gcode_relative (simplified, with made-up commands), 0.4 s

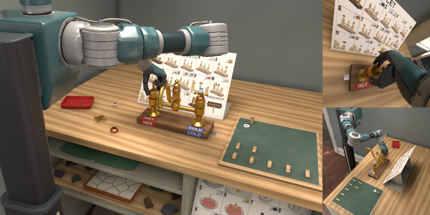R 496 -182 1002, 0 1 -100, 79 -62 -1, 42, tips 15 18 124, 24 76 126, 6 75 125, -10 40 66, -21 39 59. Base. Camera -636 -498 1512, 87 22 -45, 25 -97 2

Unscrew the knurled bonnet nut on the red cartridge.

G91 G1 X0.3 Y-0.3 Z1.1 A-0.7 B-0.1 C-44.4 S42.5
